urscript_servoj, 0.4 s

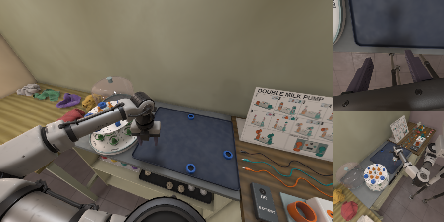R joints -80 100 83 133 -102 -88 -50, 578 71 151, 0 0 -100, -7 -100 -1, 58. Torso joints 688. Base. Camera 254 -2 627, 75 -2 -66, -3 -100 0
servoj([-1.3877, 1.7540, 1.4413, 2.3225, -1.7882, -1.5422, -0.8727])
rq_move(121)
set_torso([0.688])
set_base([0.000, 0.000, 0.0000])

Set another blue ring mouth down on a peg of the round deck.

servoj([-1.1726, 1.7463, 1.5418, 2.4467, -1.7037, -1.4519, -1.1570])
set_base([0.000, 0.000, -0.0001])
